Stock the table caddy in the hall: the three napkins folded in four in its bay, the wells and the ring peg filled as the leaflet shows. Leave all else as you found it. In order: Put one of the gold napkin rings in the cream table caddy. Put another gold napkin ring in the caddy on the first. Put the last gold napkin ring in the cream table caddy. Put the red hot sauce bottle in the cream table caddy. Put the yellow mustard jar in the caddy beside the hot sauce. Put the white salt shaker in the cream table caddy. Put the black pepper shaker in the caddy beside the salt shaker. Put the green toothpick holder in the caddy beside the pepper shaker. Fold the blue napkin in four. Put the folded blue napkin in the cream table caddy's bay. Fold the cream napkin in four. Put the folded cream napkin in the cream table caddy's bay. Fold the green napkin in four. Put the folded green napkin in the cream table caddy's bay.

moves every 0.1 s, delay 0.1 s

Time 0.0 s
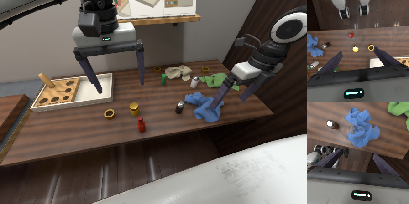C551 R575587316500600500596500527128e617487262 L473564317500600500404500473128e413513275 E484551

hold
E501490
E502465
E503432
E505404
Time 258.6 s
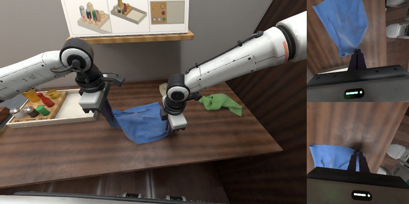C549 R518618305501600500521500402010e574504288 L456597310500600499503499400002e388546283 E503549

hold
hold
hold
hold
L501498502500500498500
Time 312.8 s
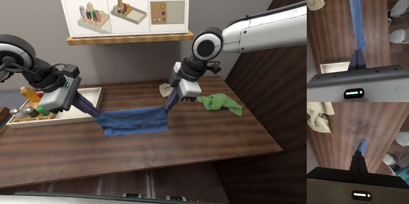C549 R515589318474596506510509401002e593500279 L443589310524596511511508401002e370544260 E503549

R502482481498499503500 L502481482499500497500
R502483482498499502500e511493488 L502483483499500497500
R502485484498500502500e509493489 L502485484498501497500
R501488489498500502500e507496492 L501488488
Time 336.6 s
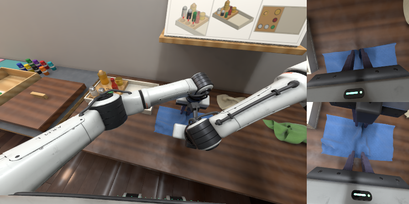C549 R537623305510590542597500477025e590518288 L544623336506597525597500477026e469560293 E503549

hold
L499505501
hold
R501503500499500500495 L499504501499500500495
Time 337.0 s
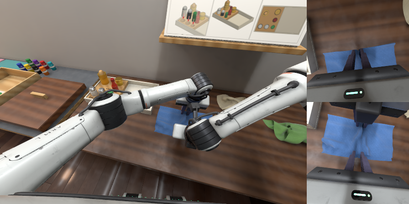C549 R537623305510590542597500477020e590518289 L544623336506596525597500477020e469560293 E503549

hold
hold
hold
R501503500500500500495 L499504500500499500494
hold
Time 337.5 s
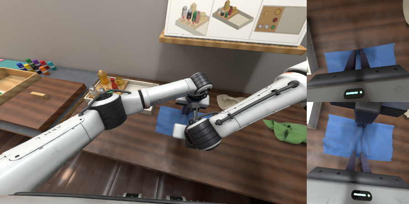C549 R537623305510590542597500477015e590518288 L544623336506597525597500476016e469560293 E503549

R501504500 L500505500
hold
R501503500499500500496 L500504500500500501497
hold
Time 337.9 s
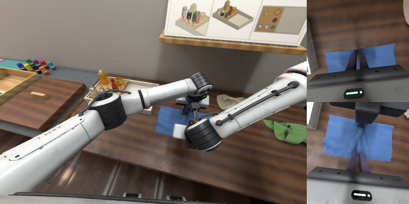C549 R537623305510590542597500477005e590518288 L544623336506597525597500477007e469560293 E503549

hold
hold
R500504500499501500495
L500505500
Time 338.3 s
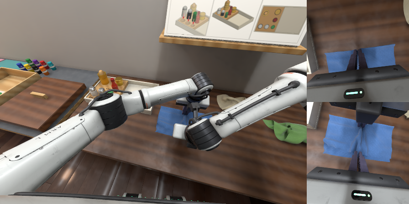C549 R537623305510590542597500477003e590518288 L544623336506596526597501477007e470560293 E503549

R500504499
hold
hold
hold
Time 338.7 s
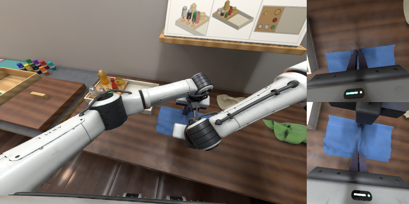C549 R537623305511590542597500476003e590518288 L544623336506596526597501477007e470560293 E503549

hold
L499504500
R500503499
hold
R499504500 L500505500
hold
R499504499
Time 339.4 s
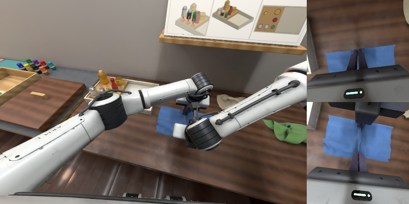C549 R537623305510590542597500476003e590518288 L544623336506596526597500477007e469560293 E503549

hold
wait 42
R500501499e503503499 L499502500
R500498499499499501500e507504497 L499499500
R499495499e511504496 L500494501500500499500
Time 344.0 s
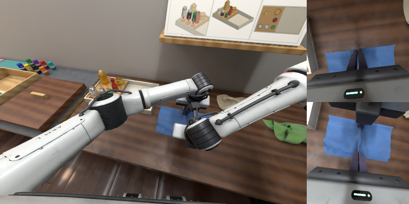C549 R537622304510590541597500476002e591518288 L543623336505597526597501477006e469559293 E503549

R499490499e509501496 L500488501500500499495
R500487500 L500486500
R500487500 L500486500
R500490500499500500500 L500490500
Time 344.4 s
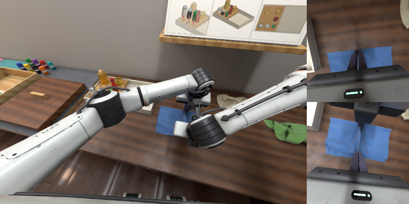C549 R537617304509591541597500477002e594517286 L543618336506596526597500477005e468557294 E503549

R500494501 L500494500501500500500
L500497500
R500499500
hold
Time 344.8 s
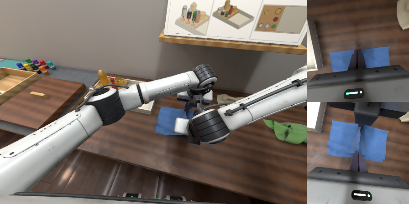C549 R537615304509591540597500477002e595515285 L543615336506596526597500477002e468556294 E503549

hold
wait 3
R499497499501500501500 L499496500
R497492499502500502500 L497491499501500499500
R495484498502500502500 L496484497502500499500
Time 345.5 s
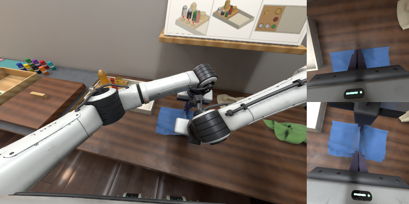C549 R537614304509591541597501477002e595515285 L543615336506596526597500477002e468556294 E503549

R494478496503500503500 L494478496503500499500
R493475495504500504500e505486493 L493474495504500500500
R492474495504500505500e504483491 L493473495504500500500
R490473496504501505500e503485492 L491472495504500499500
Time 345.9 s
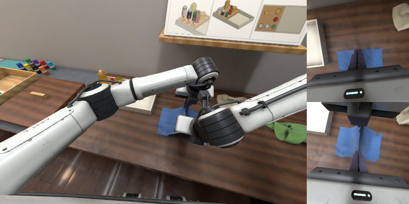C549 R534606302504589545597507478002e597511282 L541606334508595531597499477002e463554297 E503549

R488474497503501504500 L489473496503500499500
R485476499503500504500 L486476499502500500500
R482478501503500504500 L483479501501500500500
R479480503503500504500 L479480503501500500500
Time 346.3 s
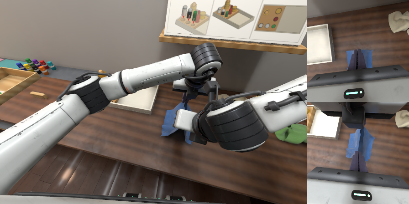C549 R529594301498587550596515477002e597504279 L536593333509593536597499477002e458550299 E503549

R477481504502500504500 L476481504501500500500
R476481504502500504500e486489502 L476482504501500500500e478487505
R476482504502500504500e486489502 L477483504e477483505
R476483504502500504500e486491502 L477483505501500500500e477484504
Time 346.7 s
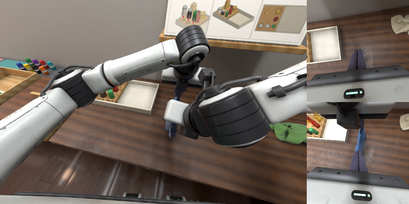C549 R519585303494585553595521478002e592500280 L526585334510592538597499477002e448546302 E503549

R476484505502500504500e487493502 L476484505e476482502
R475486506502500504500e485495504 L474487506e476485501
R474490508501500504500e483497505 L474491508500500501500
R473495510501500504500 L473495510
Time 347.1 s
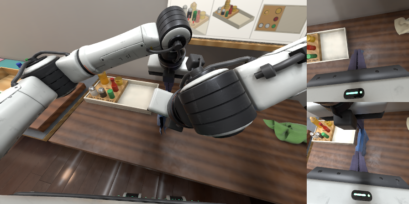C549 R508578305489582555594527478002e585497282 L515578337510591539597499477002e437539303 E503549

R472498511501500503500 L472498511
R472498511502500503500 L472499511500500501500
R472498511502500503500 L472499512
R472499511501500503500 L472499512
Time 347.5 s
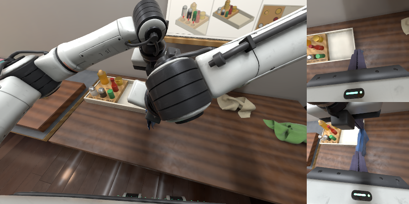C549 R496576310486581557592532478002e575497285 L503576342509591539597500476002e427539302 E503549

R472499512501500503500e479503505 L472499511500500501500
R471498512501499504500e480502503 L472499511
R472498511501499504500 L472499511501500501500
R473499511501500503500 L472499512
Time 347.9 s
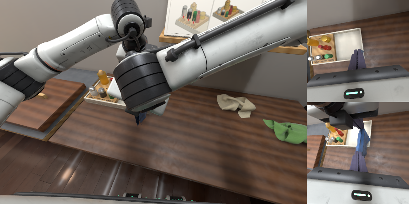C549 R483576315482580558591536479002e566499288 L490576347508592539597501476002e417539300 E503549

R473499512502500503500 L473499513500499501500
R475499514502500503500 L475499515500499501500
R478499517502500503500 L478499518501500501500
R482500521502500503500 L482500522501500501500
